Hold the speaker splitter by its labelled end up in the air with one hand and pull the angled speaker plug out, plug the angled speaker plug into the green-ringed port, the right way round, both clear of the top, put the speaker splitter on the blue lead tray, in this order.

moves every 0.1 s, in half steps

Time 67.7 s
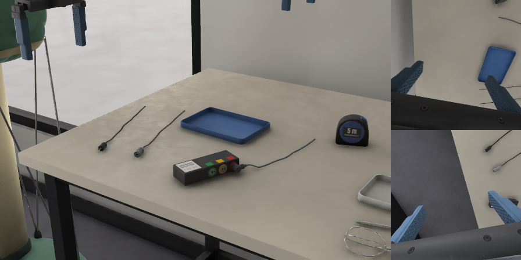C523 R434568504500600500564500577110e323508445 L562568604500600500436500423110e455451577

R500498504500500500476 L500498504
R506500504502506500500 L500498504500508500500
R516508505504514500500 L500498502500522500500
R528516506506524498500 L500498502500538500500
R538522506510532499500 L500498504500554500500e519490521
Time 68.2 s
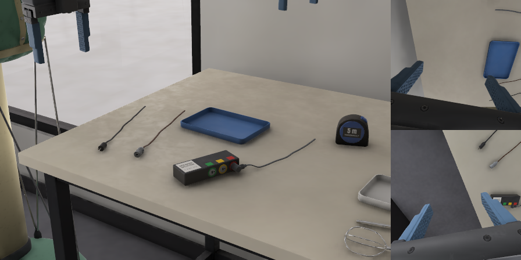C523 R437570505501600503571497570086e325510445 L562568604500600501425500434110e455450578

R542522507512534499500 L500498504498570500500
R544524507512536499500 L500496504498584500500e527476540
R542524507510536499500 L498496504500590500500
R542526507512536499500 L500496504500594500500e531476546
R544526507512536499500 L500498504500594500500e529484540
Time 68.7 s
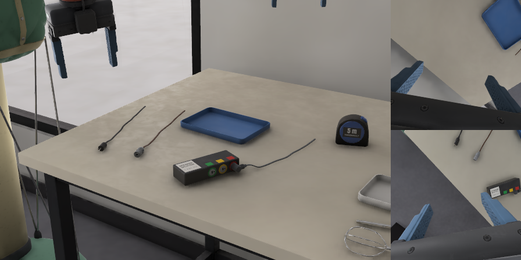C523 R449578506504599515591490540086e332515445 L562568604500600500401500511110e459440590

R544524507512536499500 L500498504500592500500e521502513
R544524507510538499500 L500498502500594500500e512514493
R544524505510536497500 L498498500500592500500e513518489
R544524505512536497500 L498498502500592500500e511518489
R544524505512538499500 L498496504500596500500e512516493
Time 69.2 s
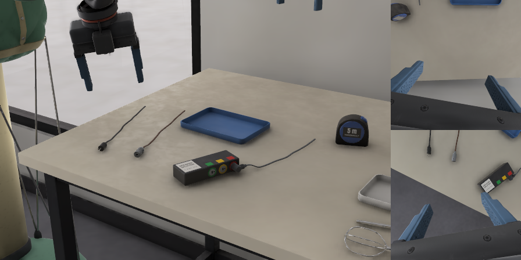C523 R461586506511597523599487506086e338520445 L562568603500600501444500583110e460438593

R544522507510536499500 L500496506500594500500e514518493
R544524507510536499500 L500498506498592500500e513520489
R546526507512536497500 L500500504498594500500e514518493
R544524505512536497500 L500498502500592500500e514516493
R546524505512538499500 L500496502500596500500e513520487
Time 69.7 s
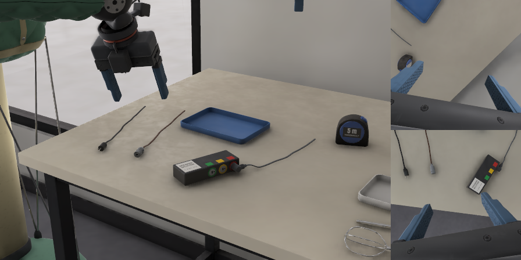C523 R472592507520594527596487475086e344525446 L562568604500600500517500599110e460437593

R544524505512536499500 L500498504500594500500e514518493
R546524503510536499500 L500498504500596500500e514518495
R544524503510536499500 L500498504500592500500e513520489
R544524505512538499500 L498498504500594500500e515518491
R544526503512538497500 L498498504500594500500e516518493
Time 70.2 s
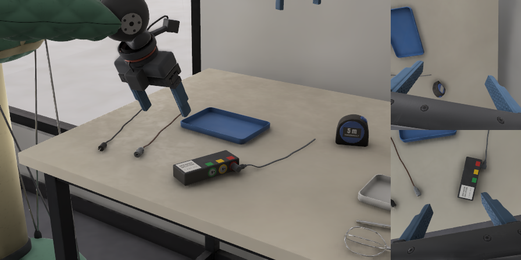C523 R485600507531591529580492441086e350530448 L562568604500600500590500543110e459438593

R546524503510536497500 L500496504500594500500e515518491
R546524503510536499500 L500498502500594500500e517520489
R544532505512536499500 L500498502500588500500e517520491
R544542503510536499500 L500500504500576502500e513524485
R534550502508528499500 L500498504500558502500e515520491
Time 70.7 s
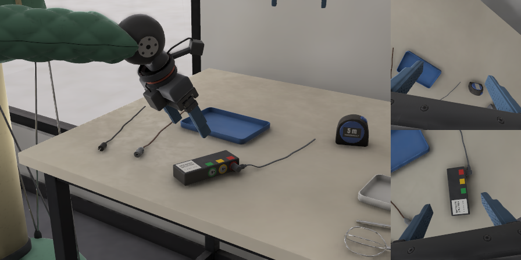C523 R495608508540588527559498419086e357536450 L562568604500600501597500474110e459438593

R520554503506518498500 L500498504498544500500
R508542503502510498500 L500496504498528500500
R502516504
hold
hold
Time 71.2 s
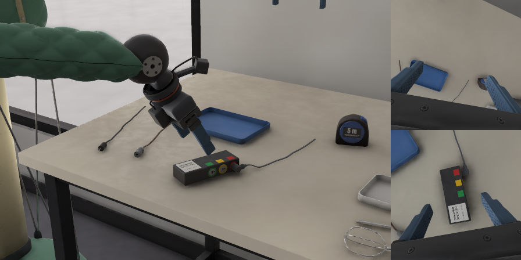C523 R498617508543587526552500414086e359541451 L562568604500600500588500453110e460436596

hold
R500498502
hold
R500496506 L500496506
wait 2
R498496502
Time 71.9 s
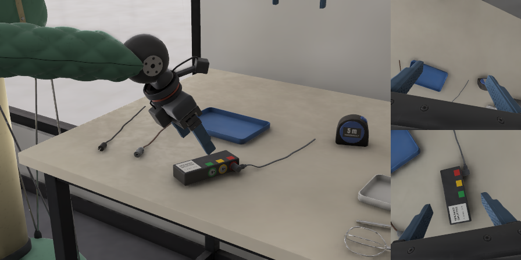C523 R498617508543587526552500415086e359541451 L562568604500600500589500454110e460436596

hold
R498502502
R494522502e510514505
R490544499e506524504
R488558499e506536506
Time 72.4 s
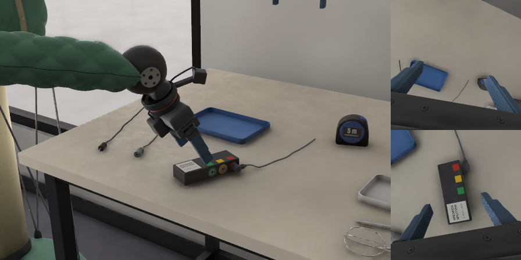C523 R497623507543587526552500415086e359542451 L562568604500600500589500454110e460436596

R488560499e507542509
R488554499e507538509
R490538499e506530506
R492520501e506518504 L498498504
hold
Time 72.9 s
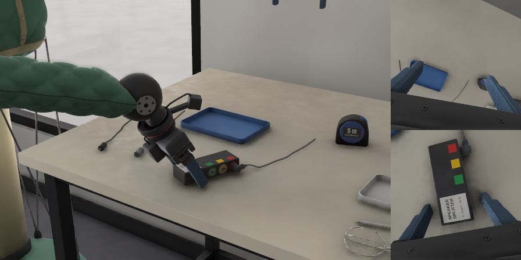C523 R495634507543587526552500415086e358548451 L562568604500600500589500454110e460436596

hold
R500496504500500500460
R500498504500500500460
R500498502500500500460
R500496502500500500460
R500496502500500500460
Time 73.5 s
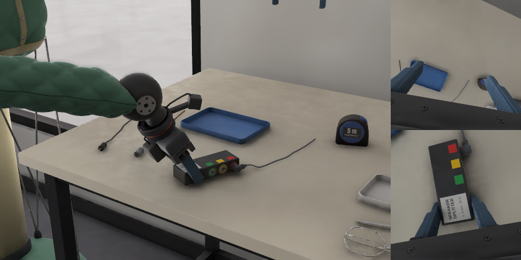C523 R495634507543587526552500415050e358548451 L562568604500600500589500454110e460436596

R500496504500500500490
R500496504500500500490
R500496504500500500490
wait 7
R498494502
hold
hold
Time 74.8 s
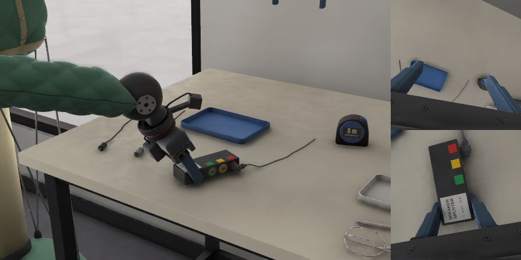C523 R495634507542587526552500415050e358548451 L562568604500600500589500454110e460436596

hold
R503470508498500498500 L504500500502502504460e518534475
R509442517496498498500 L508504499503504508460e522548465
R528428536488496493500 L510510493505506512460e531558462
R544436559483492489500 L512512493505506514460e536562466
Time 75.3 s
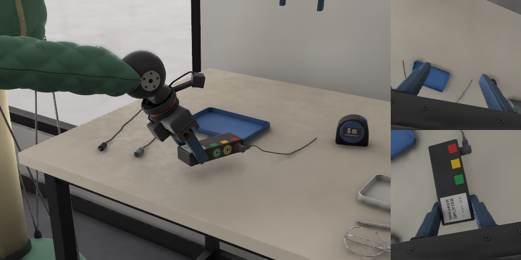C523 R499623512545586522554494416050e360543451 L564569603493600503587507451076e462441592

R561446578477488486500 L517514491507506516460e544566471
R567464585475488486500 L519514491507508518471e546574469
R570468591475488484500 L521512489507508520500e546582465
R568468591473488482500 L519514487507508520500e548582471
R567468585473488482500 L517512489507508518500e548582477
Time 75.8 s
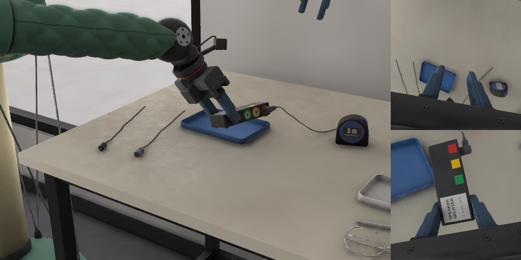C523 R517614533555583508560468426050e382537460 L570574599476597510580525446040e470455585

R567470587475488482500 L515510489507508518500e546588475
R566468589475488484500 L515510487507508520500e546598473
R567468587473488484500 L517512487507508520500e547598479
R566468589473486482500 L517514487509510521500e549592489
R566468589475486482500 L517512487509508519500e550590495
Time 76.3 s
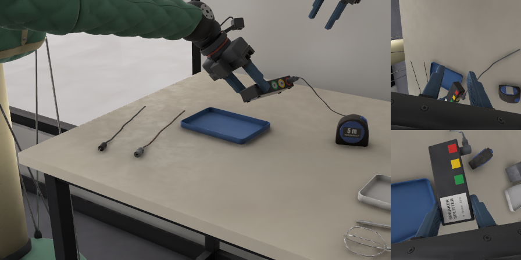C523 R533608554565576497561446442050e405533476 L574577596462590518571542443040e478474579

R567466587475488484500 L515512487507508518500e550594497
R566466589473488484500 L513516489507508520500e554594506
R565466584475488482500 L507522492507508520500e555582516
R561468584477488482500 L500530496507508518500
R548474565481490487500 L490534501505506512500
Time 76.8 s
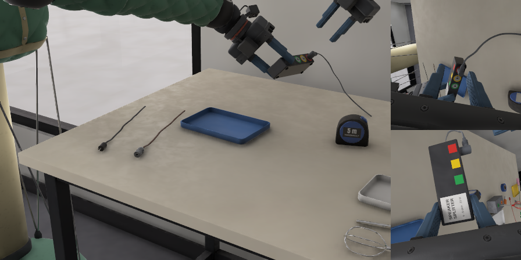C523 R553600579577563488557425465050e425529496 L578584594447580528556558441040e487489579

R531478546485492491500 L482534505503504508500
R515484523 L478526507
L482516505
L488506503
R496496500500500498500
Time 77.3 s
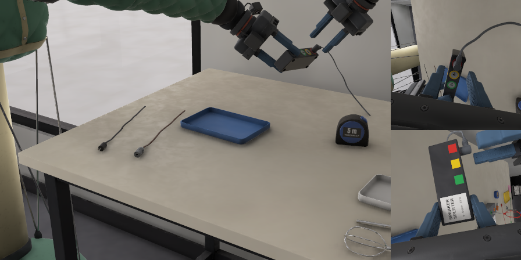C523 R556598583579560487555422471050e429528502 L574590595445578530554560441040e487493578

hold
hold
hold
R496496500
L494494498
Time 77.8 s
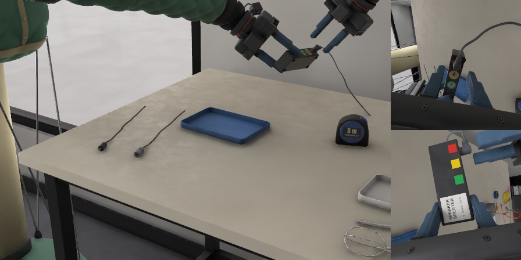C523 R556598583579560487555422471050e429529502 L575590595445578529554560441040e487493578

R494496498 L492494495
R494496496 L494494496
hold
hold
hold
L491506507
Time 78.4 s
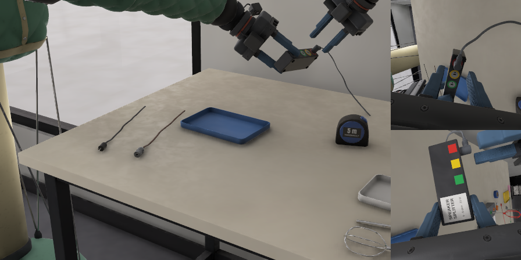C523 R556598583579560487555422471050e429529502 L574590595445578529554560441040e487493578

L489518513
L487520513
L489516511500498500500
L491508507
hold
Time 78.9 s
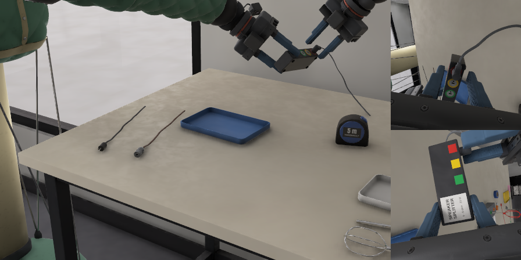C523 R556598583579560487555422471050e429529502 L572595597445578529555560442040e487495577

hold
L498496500500500500460
hold
hold
L496496500
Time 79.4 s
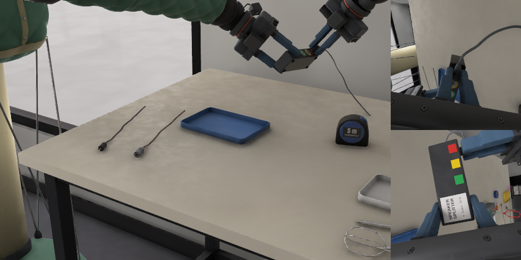C523 R556598583579560487555422471050e429529502 L573595598445578529555560442013e487495578

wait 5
L496496502
hold
hold
hold
L502490498
L506482494
L510478493
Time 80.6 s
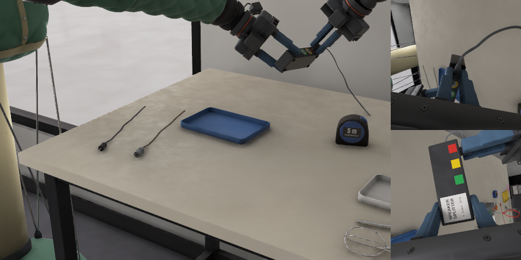C523 R556598582580559487553421470050e429529502 L573594597445578529555560442013e487494578

L511474491
L505472484
L491476477
L472484466
L459490459
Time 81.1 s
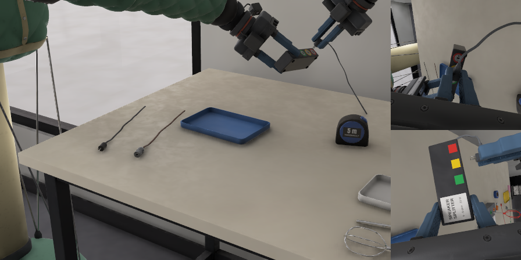C523 R556598583579560487555422471050e429529502 L572589591445578529555560442013e485493577

L456496463
L465502478
L481502491
hold
hold
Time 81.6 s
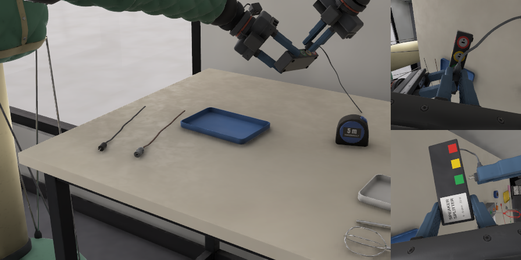C523 R556598583579560487555422471050e429529502 L567590587445578529555560442013e480491572

hold
L494496500
hold
hold
hold
hold
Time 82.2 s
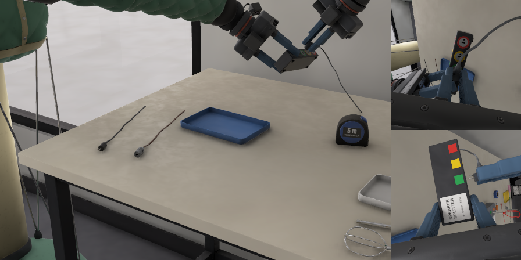C523 R556598582579560487555422471050e429529502 L566590587445578529555560442013e480491572

L496498500
L492500499
L490504499
L488508503498500502500
L488510505
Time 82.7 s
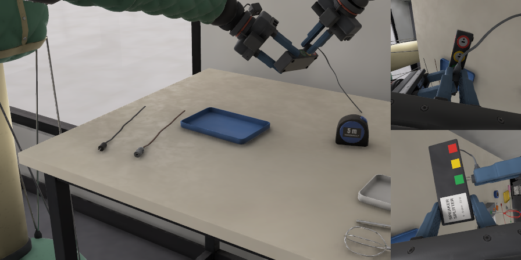C523 R556598583579560487555422471050e429529502 L565591587445578529554560441013e480492572

L486512507498498502500
L486514507500498502500
L484514505
L486510505500498502500
L488506503
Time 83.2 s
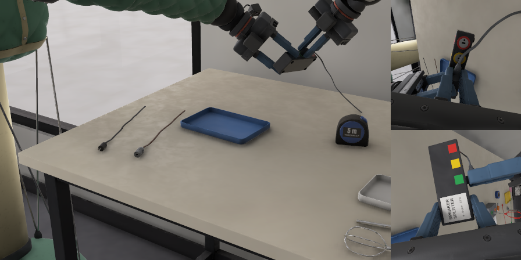C523 R555599583578561488556422472050e429528502 L564594588443578528554561442013e480492572

hold
hold
L496494498500502498500
L500486494502504496500
L500488494
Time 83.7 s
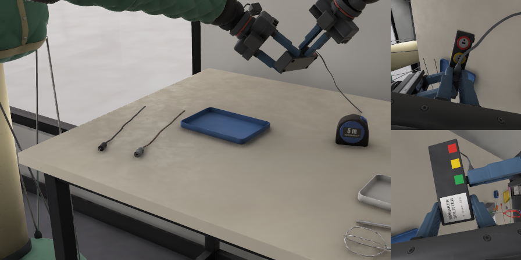C523 R556598582579560487555422471050e429529502 L564593588445578529554560441013e479492571

L498492498500500498500
hold
hold
L498494500500500500521
hold
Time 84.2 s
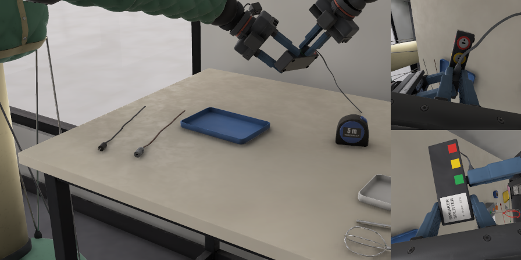C523 R556598583579560487555422471050e429529502 L564592588445578529555560442023e479492571

hold
hold
L498494498
L509478493
R496496500502502500500 L525458488
R488498499506508498500 L543440489
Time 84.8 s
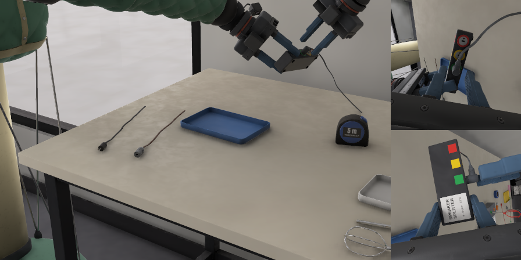C523 R556598583579560487555422470050e429529502 L567588586445578529555560442034e480491573

R480500499510516499500 L554436496
R472504496516524499500 L552448507
R466506496520528497500 L541466517
R462508496522530497500 L521482513
R462508496522532497500e496542500
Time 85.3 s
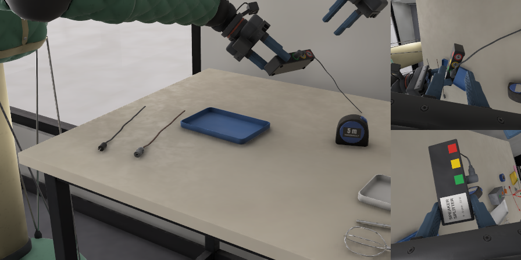C523 R549600582576562480546428448050e427537500 L580578588445578529555560441034e488491580

R460508495522534497500e496544502
R462506496520532497500
R462508498522532499500
R462510498522532499500
R464508498520532497500
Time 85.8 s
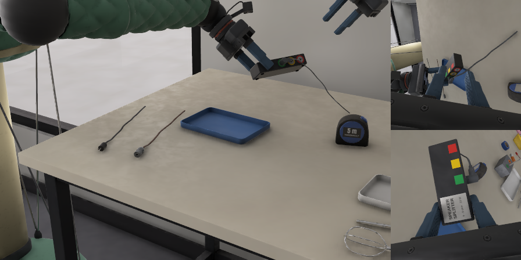C523 R540603581569567471526440424050e425547499 L580578588445578529555560442034e488491580

R462508498520532497500
R462508498522532497500
R462508496522532497500
R462508498522532497500
R462508500522532497500 L496496502
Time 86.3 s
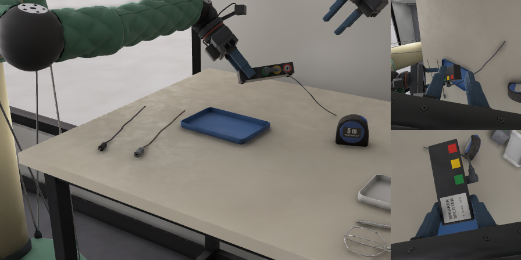C523 R531607580561572466500457410050e422558498 L580578588445578529555560442034e488491580

R462510500522532499500
R462510500520532499500
R462508500520532497500e486542501
R462508500522532497500e490518495
R462508498522532497500e495498492
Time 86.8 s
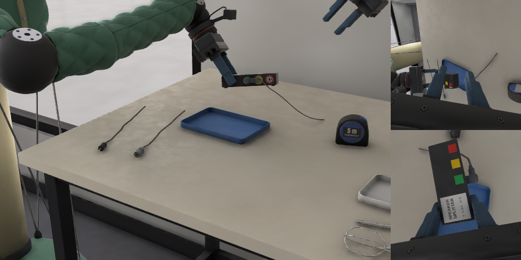C523 R521610579551578465472476407050e418568498 L580578588445578529555560442034e488491580

R462508498520532499500e490508493
R460510499522532499500e491504491
R462512502522532497500e489510491
R464526500520530497500e482532495
R466544500520528499500e474558500
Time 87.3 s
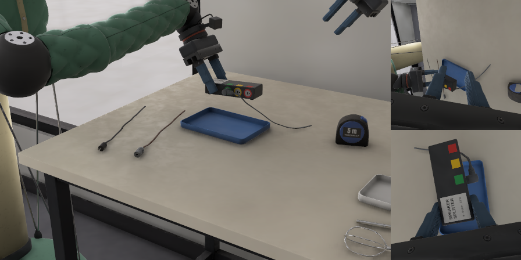C523 R512615579542585468446495416050e415570495 L580578588445578529555560442034e488491580

R476552498514520499500e478550503
R486548499e486536505
R494528502e493524508
R496510502500500500500e498514506
hold
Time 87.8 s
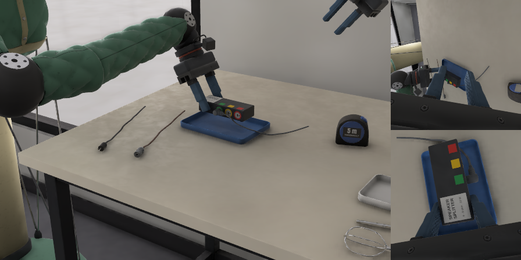C523 R509625579539587469439500421050e412579496 L580578588445578529555560442034e488491580

hold
R498512500
R498530500
R498536500
R498530498
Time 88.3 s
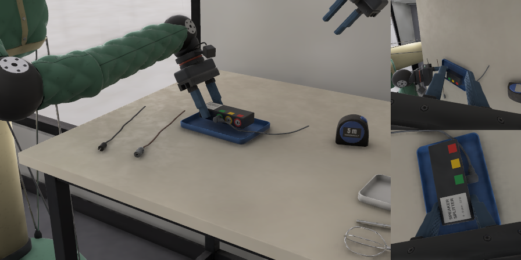C523 R509630579539587469439500421050e411581497 L580578588445578529555560442034e488491580

R498516500
L496496500
hold
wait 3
R498496502
hold
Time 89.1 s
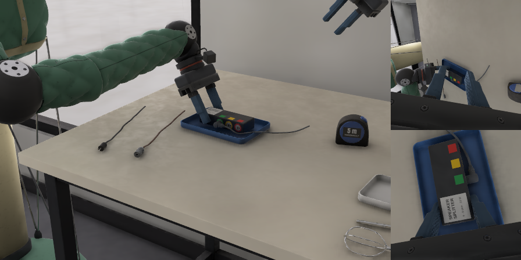C523 R509633579539587469439500421050e410582497 L580578588445578529555560442034e488491580

hold
hold
R498498500500500500520
hold
hold
hold
